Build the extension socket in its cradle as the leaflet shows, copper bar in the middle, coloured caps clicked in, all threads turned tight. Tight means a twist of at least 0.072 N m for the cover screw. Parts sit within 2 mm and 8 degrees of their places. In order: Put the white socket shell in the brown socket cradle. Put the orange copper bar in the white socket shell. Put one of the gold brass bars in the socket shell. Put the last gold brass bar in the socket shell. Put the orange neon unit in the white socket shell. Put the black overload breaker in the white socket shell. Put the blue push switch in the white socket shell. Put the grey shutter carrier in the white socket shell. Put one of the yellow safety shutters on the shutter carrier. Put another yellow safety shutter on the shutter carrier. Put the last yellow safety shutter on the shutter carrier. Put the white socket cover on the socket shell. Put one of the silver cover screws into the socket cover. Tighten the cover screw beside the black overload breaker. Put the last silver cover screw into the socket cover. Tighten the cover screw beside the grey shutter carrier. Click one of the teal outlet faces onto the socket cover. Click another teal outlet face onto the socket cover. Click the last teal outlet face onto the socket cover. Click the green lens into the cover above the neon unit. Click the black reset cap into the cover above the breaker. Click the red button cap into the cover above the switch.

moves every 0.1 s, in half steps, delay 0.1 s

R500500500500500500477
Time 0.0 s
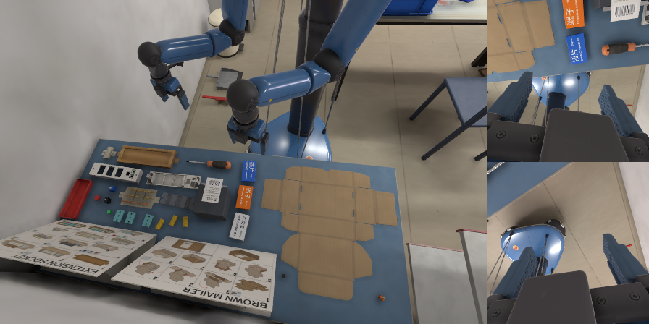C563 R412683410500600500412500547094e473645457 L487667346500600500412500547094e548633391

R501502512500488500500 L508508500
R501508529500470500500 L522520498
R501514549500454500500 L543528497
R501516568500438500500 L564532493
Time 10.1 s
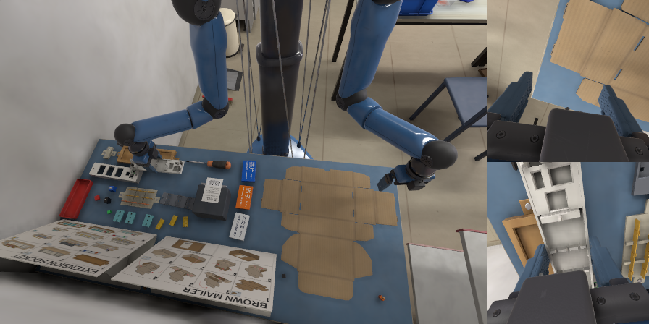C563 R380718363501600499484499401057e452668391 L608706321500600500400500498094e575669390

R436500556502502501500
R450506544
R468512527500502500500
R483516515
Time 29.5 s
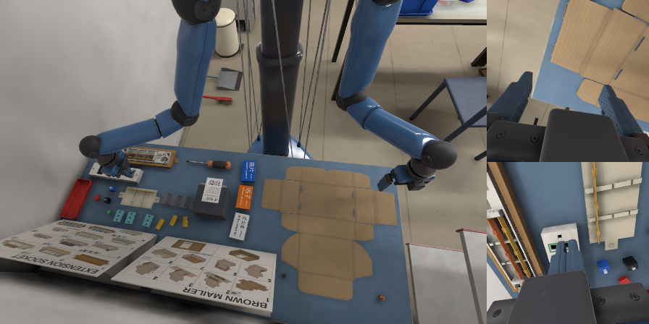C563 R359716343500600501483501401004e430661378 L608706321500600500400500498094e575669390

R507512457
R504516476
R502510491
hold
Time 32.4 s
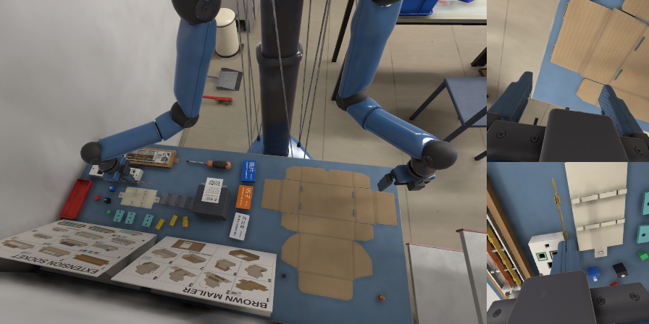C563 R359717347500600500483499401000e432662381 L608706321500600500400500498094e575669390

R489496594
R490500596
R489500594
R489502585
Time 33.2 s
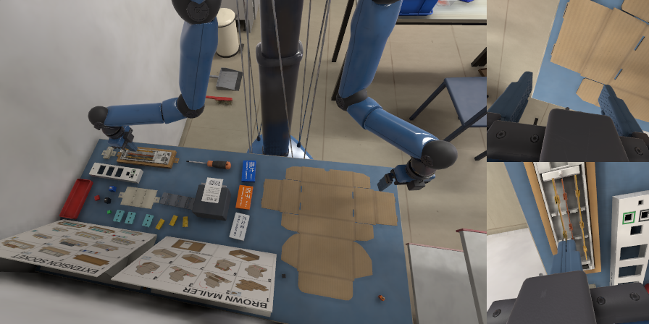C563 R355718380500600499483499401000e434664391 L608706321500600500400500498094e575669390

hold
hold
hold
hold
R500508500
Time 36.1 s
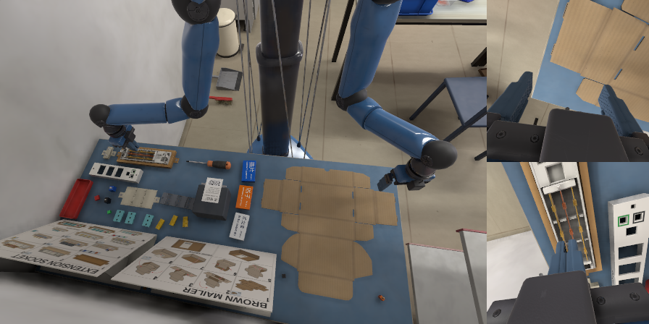C563 R362711375499600500471499404004e440666391 L608706321500600500400500498094e575669390

R578466436499532498500
R582480433499534498500
R584492433499534498500
R583498431499534498500
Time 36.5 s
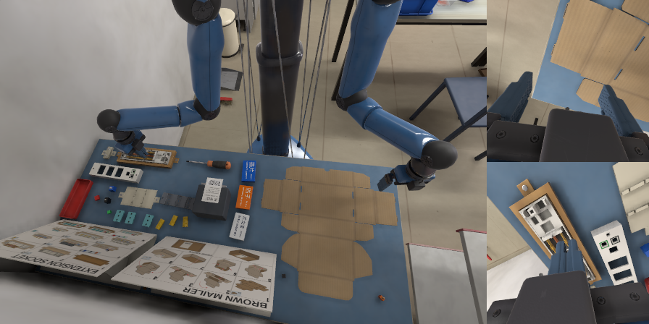C563 R380705361500600500449500414004e451668390 L608706321500600500400500498094e575669390

R583500431499534498500
R585502430499534498500
R585502430500534500500
R586500432500534500500
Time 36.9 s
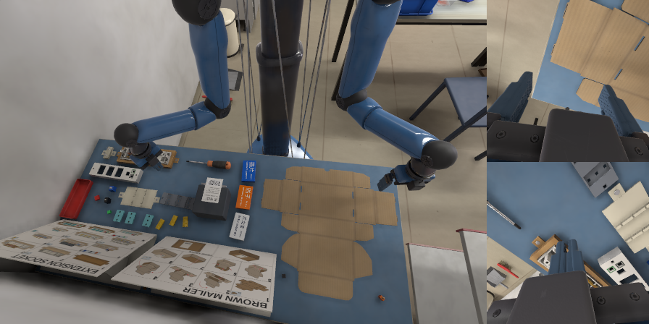C563 R398705346499600500429500430004e459669392 L608706321500600500400500498094e575669390

R586500432498534499500
R583502431498534499500
R583502431499534498500
R585500430499534498500
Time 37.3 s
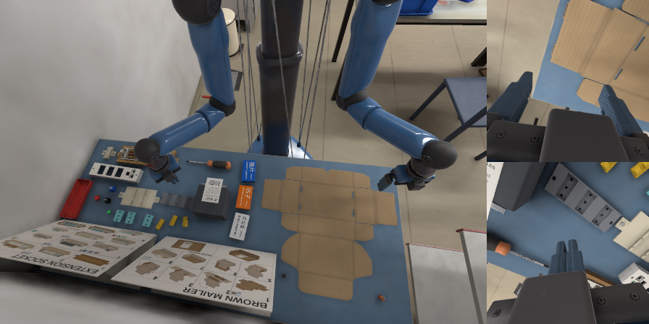C563 R417705331499600500413500450004e462669393 L608706321500600500400500498094e575669390

R585500430499534498500
R585502430498534499500
R585502430498534499500
R581500431499532498500
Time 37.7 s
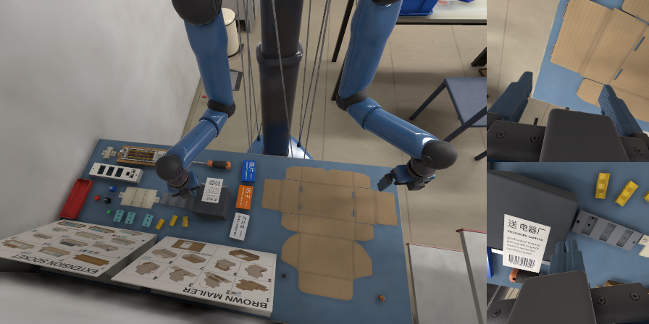C563 R435705317499600500403499474004e461669389 L608706321500600500400500498094e575669390

R571500440499532498500
R557500450499534498500
R540504465499528498500
R527508478499522498500
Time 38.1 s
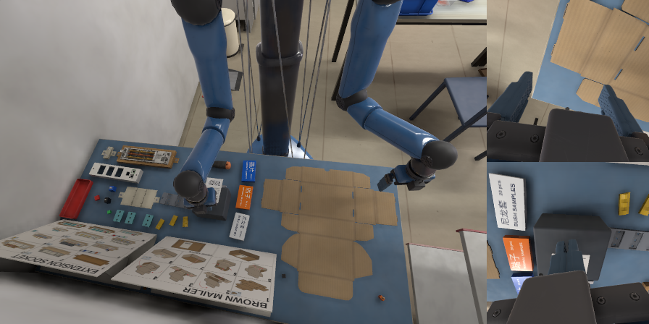C563 R448706306500600500400500497004e461668382 L608706321500600500400500498094e575669390

R514504490
R503500497498504501500
hold
hold
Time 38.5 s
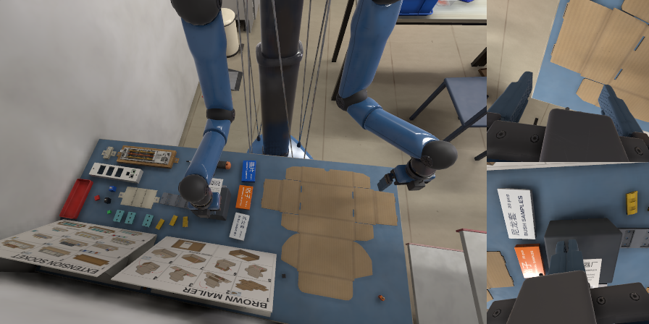C563 R450706305500600500400500503004e461668381 L608706321500600500400500498094e575669390

hold
B501502507
B504506518
B508511531
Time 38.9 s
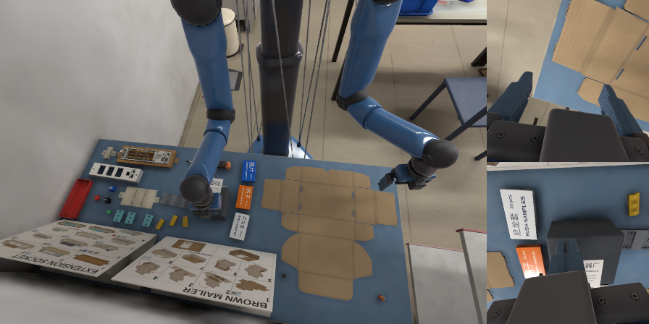C563 R453707303500600499400500500004e463668379 L611706323500600500400500496094e576669391

B512515542
B514518553
B516521561
B518523568
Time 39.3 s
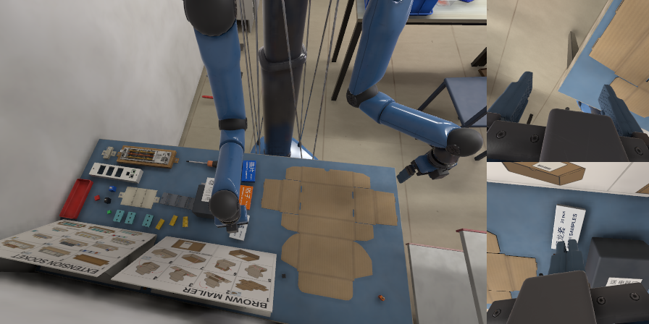C563 R479707288500600500401500485004e477668366 L633706333500600500402500481094e588669395

B519525573
B518526575
B518526575
B518525573
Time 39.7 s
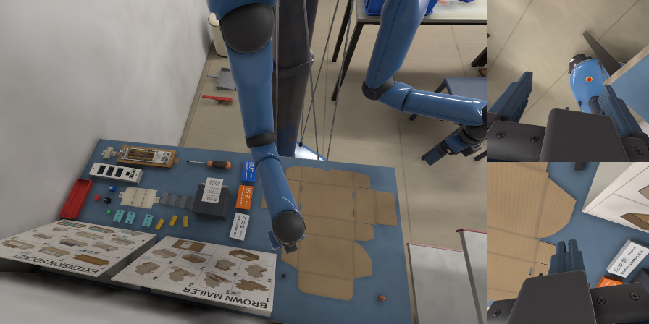C563 R521707276500600500407500463004e502668351 L661706353500600500409500459094e602669404

B517524569
B516521563
B514518554
B511514544
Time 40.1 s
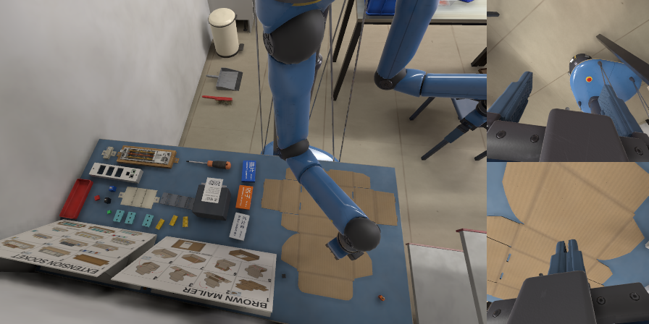C563 R559706273500600500416500446004e525668342 L680707376500600500419500442094e613669414

B508511533
B506507521
hold
hold
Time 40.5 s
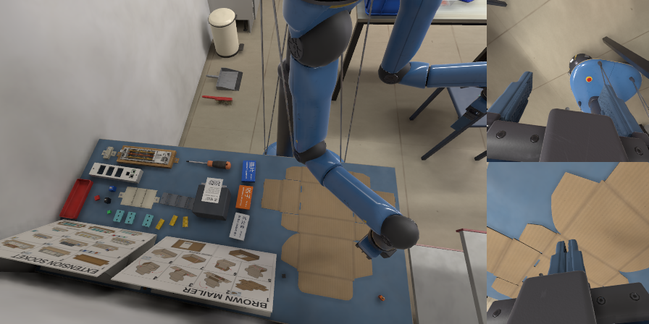C563 R572706273500600499420499440004e533668341 L686707385500600500423500436094e617669418

hold
hold
hold
hold
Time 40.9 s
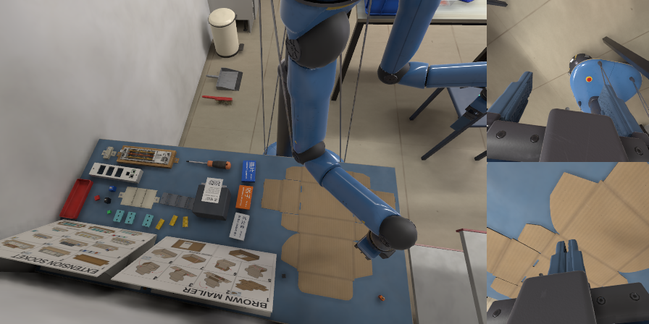C563 R571706273500600500420500440004e533668341 L685706384500600500423500437094e616669418

R507504486500500500516
R511510470
R516514452
R521518439500498500500
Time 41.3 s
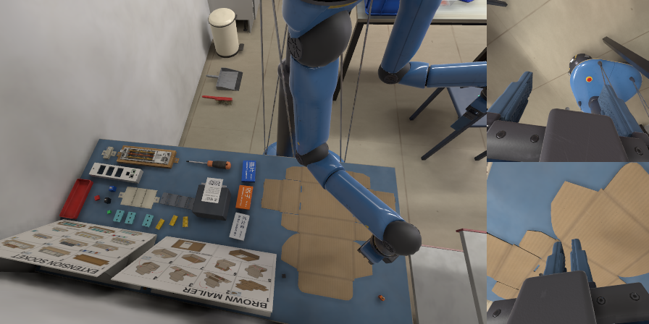C563 R574708267500600500420500440020e536667336 L686706385500600500423500437094e616669418

R526522427
R531526420
R532526417
R531524420
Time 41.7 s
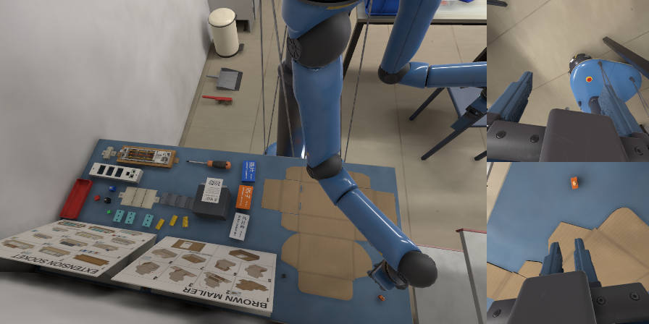C563 R580714250500600500421500439020e543662321 L686706385500600500423500437094e616669418

R527520429500498500500
R520516443
R514512459
R509506473
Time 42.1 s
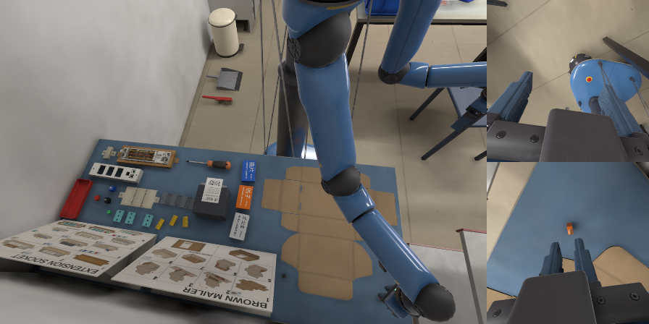C563 R585718237500600501421500439020e549654308 L686706384500600500423500437094e616669418

R505502486
hold
hold
hold
R500514500498498501500
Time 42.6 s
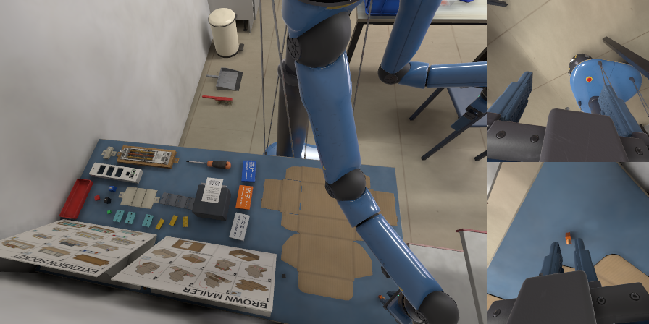C563 R585719236500600500421500439020e549653306 L686706385500600500423500437094e616669418

R500528500498496501500
R501534502500496500500
R500532500
R500524500
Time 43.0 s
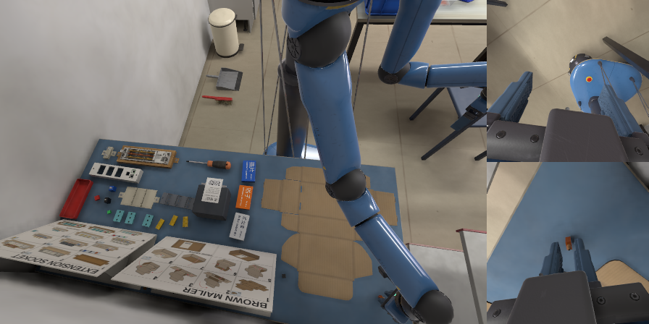C563 R585725236500600500423500437020e550652306 L686706385500600500423500437094e616669418

R500514500
R500506500
hold
hold
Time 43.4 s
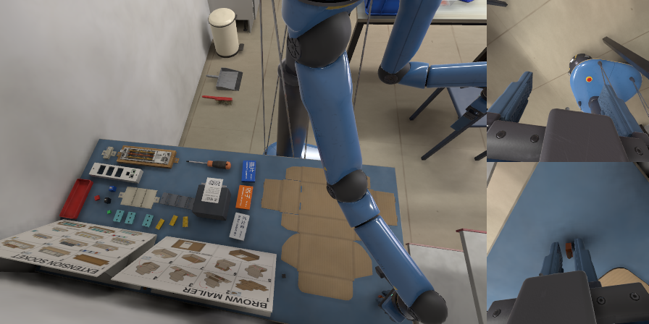C563 R585727236500600500423500437020e550652305 L686706385500600500423500437094e616669418

hold
hold
hold
R498500499
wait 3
R500500500500500500495
hold
hold
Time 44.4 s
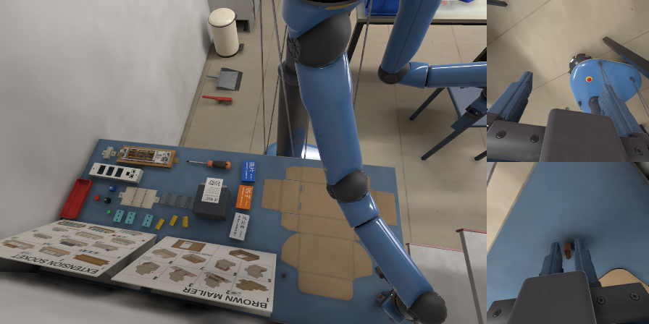C563 R585728235500600500423500437020e550652305 L686706385500600500423500437094e616669418

hold
R501498502500500500495
hold
R500500500500500500497
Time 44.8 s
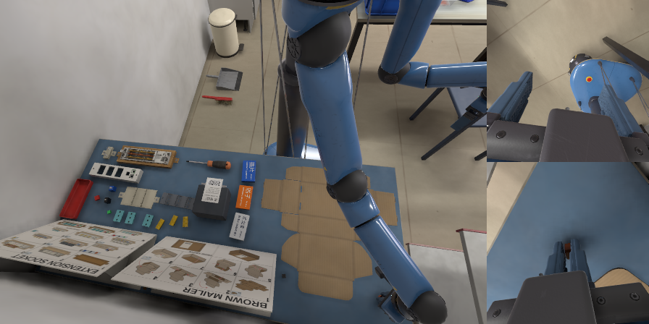C563 R585728236500600500423500437011e550652305 L686706385500600500423500437094e616669418

hold
R500500500500500500497
hold
R499490502
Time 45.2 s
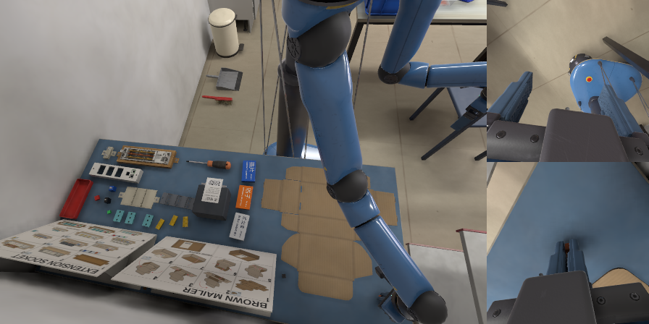C563 R585728235500600500423500437007e550652305 L686706385500600500423500437094e616669418

R499472504
R498454515499504498500
R496438532499514498500
R492436556500526500500
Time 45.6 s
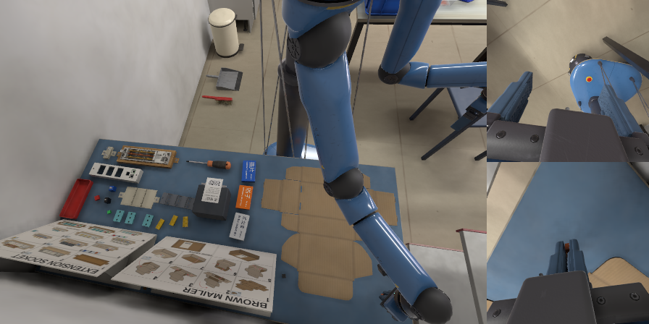C563 R585718239501600499420500440007e548656310 L686706384500600500423500437094e616669418

R489440577502534499500
R486450595502538499500
R486464605502538501500
R485478609502540501500
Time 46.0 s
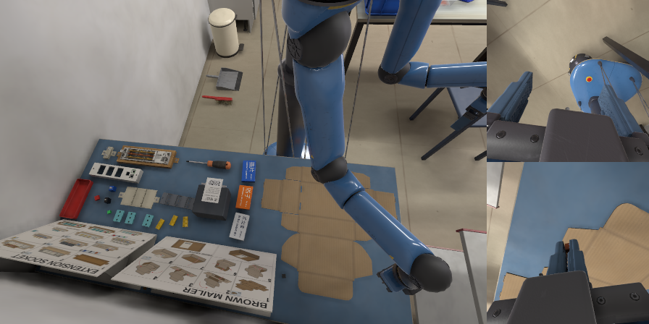C563 R582707258500600499407500464007e542664326 L686706385500600500423500437094e616669418

R484490612500540500500
R484498612500540500500
R484500612502540499500
R484502612502540499500
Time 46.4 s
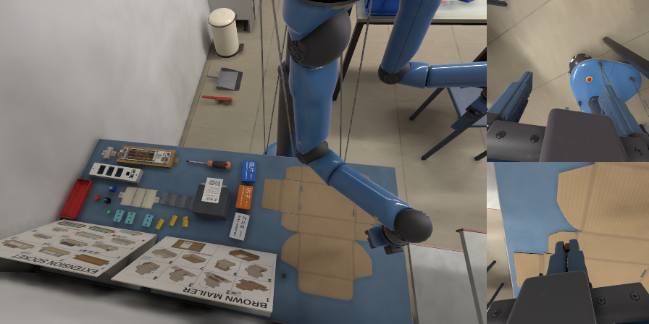C563 R578706282500600499400500493007e532669344 L686706385500600500423500437094e616669418

R484502612502540499500
R484502612502538499500
R486502611502538499500
R486502603502540499500
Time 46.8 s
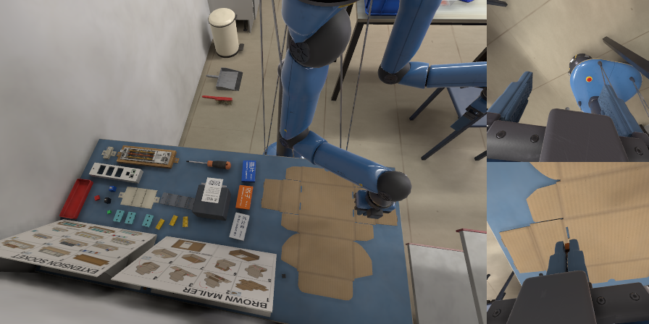C563 R575706306500600499402501522007e519669360 L686706385500600500423500437094e616669418

R487502586502540499500
R490502565502536499500
R495506545502530499500
R498508525502520499500
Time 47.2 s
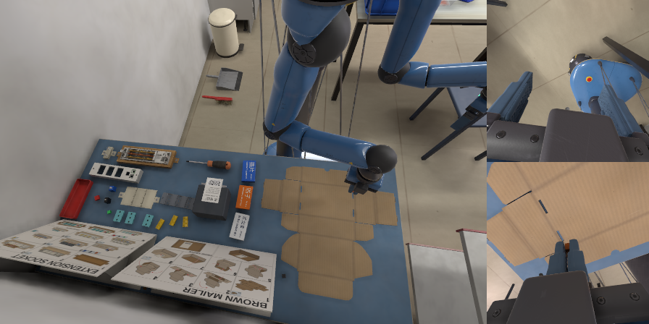C563 R573707321500600499412501547007e508667365 L686706385500600500423500437094e616669418

hold
hold
hold
B499498497
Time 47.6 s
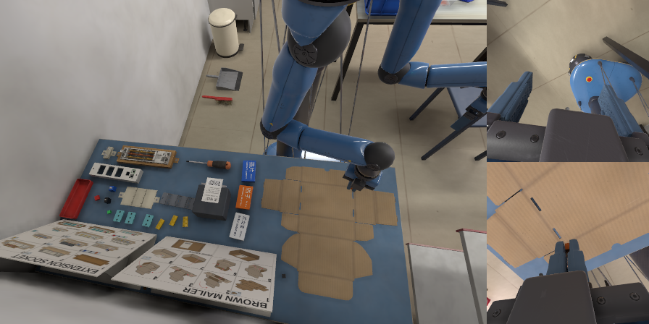C563 R573707322501600500414501550007e507667365 L686706385500600500423500437094e616669418

B495494488
R498500501 B489488474
B484482461
B479477450
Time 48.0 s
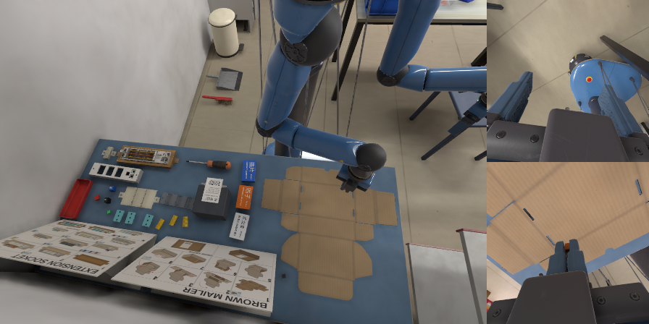C563 R562707321500600500417500556007e499667369 L679707375499600500418499442094e611669414

B475473441
B472471433
B470469428
B469468426
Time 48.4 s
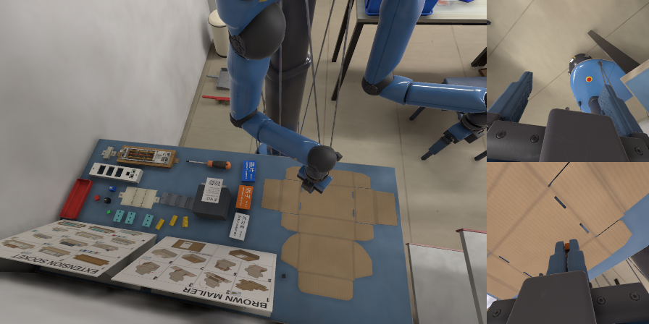C563 R527707324501600500430500572007e476667383 L653706353500600500408500460094e595669404

B469468427
B471470430
B473472435
B476475442
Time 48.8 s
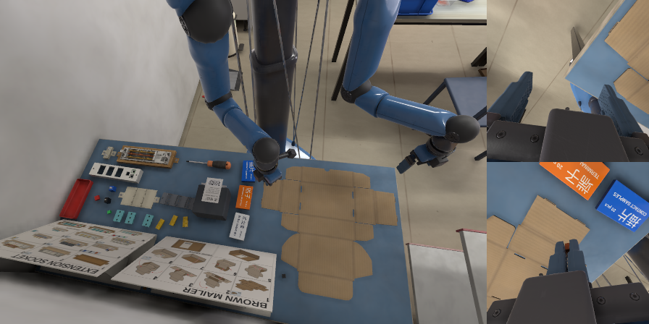C563 R492707334501600500447501585007e455667402 L621706336500600500402500480094e576669398

B480479452
B486484464
B491490477
R503500497501500502500 B497496489
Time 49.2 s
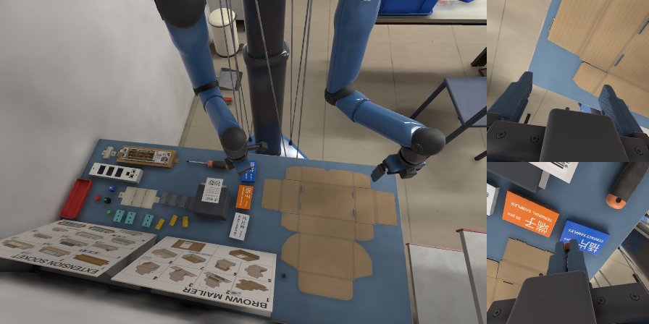C563 R474707343501600499457501590007e445667415 L603706330500600500400500492094e565669396

B501496492
B503490483
B503481469
B503473456
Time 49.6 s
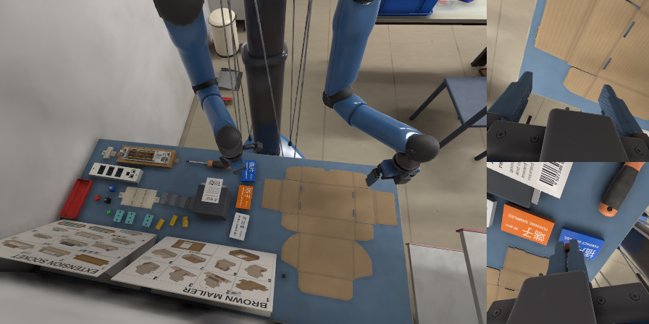C563 R468707343499600500462500593007e441667417 L596707323499600500400499497094e560669392

B504466446
B505460437
B505457431
B505456427
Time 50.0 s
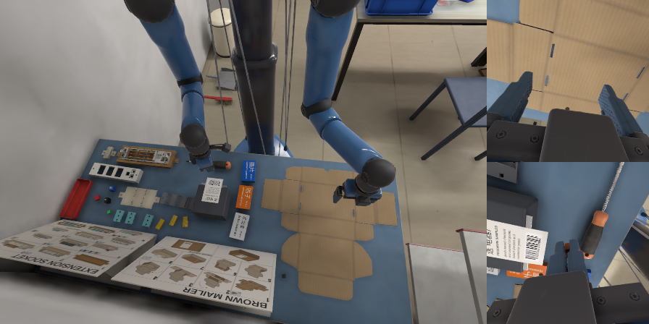C563 R436707349500600500480500598007e425667426 L558706306500600500401500516094e537669380

B505456426
B505457427
B504459431
B504463438
